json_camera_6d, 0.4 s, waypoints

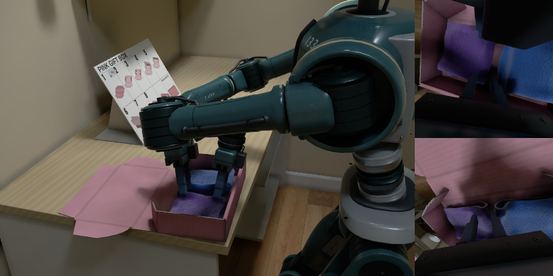R -58 129 1089, 12 98 17, 25 -19 95, 28. L 31 136 1071, -20 95 25, 25 -20 95, 29. Base. Camera 1441, -2 -90 -44
{"right": {"position": [-0.058, 0.129, 1.089], "rotation": [-0.961, 0.076, 0.266, 0.248, -0.193, 0.950], "gripper": 0.028}, "left": {"position": [0.031, 0.136, 1.071], "rotation": [-0.948, -0.252, 0.193, 0.245, -0.196, 0.949], "gripper": 0.029}, "base": [0.000, 0.000, 0.000]}

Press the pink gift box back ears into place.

{"right": {"position": [-0.057, 0.079, 1.075], "rotation": [-0.956, 0.078, 0.283, 0.249, -0.294, 0.923], "gripper": 0.028}, "left": {"position": [0.031, 0.085, 1.057], "rotation": [-0.952, -0.249, 0.176, 0.248, -0.296, 0.923], "gripper": 0.029}, "base": [0.000, 0.000, 0.000]}
